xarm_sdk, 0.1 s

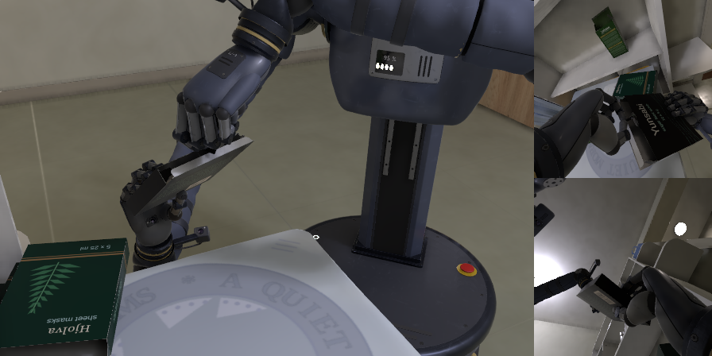R 470 -273 716, 36 67 65, -29 -58 76, 19, tips 15 28 124, 20 62 126, 4 63 125, -13 62 122, -28 59 109. L 514 -190 806, -5 -9 -99, -90 43 0, 0, tips 18 -38 106, 20 -50 108, 6 -45 64, -10 -42 57, -22 -41 52. Camera 1042 89 1104, -81 -31 -50, -35 94 0
right.set_servo_cartesian([469.5, -272.7, 715.6, 49.6, -1.0, 152.5])
right.set_gripper_position(172)
right.move_thumb(15.0, 28.1, 124.1)
right.move_index(20.0, 62.4, 126.1)
right.move_middle(4.1, 62.5, 125.2)
right.move_ring(-13.1, 61.6, 121.9)
right.move_little(-28.5, 59.1, 109.0)
left.set_servo_cartesian([513.8, -190.2, 806.0, 179.9, -6.1, -115.3])
left.set_gripper_position(0)
left.move_thumb(18.0, -38.4, 106.4)
left.move_index(20.2, -50.4, 108.1)
left.move_middle(6.3, -44.7, 64.4)
left.move_ring(-9.8, -42.0, 57.3)
left.move_little(-21.8, -41.2, 52.0)

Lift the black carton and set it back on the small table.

right.set_servo_cartesian([470.2, -271.9, 715.3, 49.1, -1.0, 152.5])
right.set_gripper_position(38)
right.move_thumb(14.9, 50.1, 117.1)
right.move_index(20.4, 47.0, 120.6)
right.move_middle(4.7, 58.5, 124.0)
right.move_ring(-12.9, 60.0, 121.6)
right.move_little(-28.2, 57.8, 108.8)
left.set_servo_cartesian([512.4, -191.4, 803.6, 179.9, -6.2, -115.3])
left.set_gripper_position(5)
left.move_thumb(18.3, -42.1, 104.7)
left.move_index(20.3, -46.5, 105.7)
left.move_middle(6.3, -44.8, 64.4)
left.move_ring(-9.9, -41.6, 57.7)
left.move_little(-21.1, -40.4, 52.6)
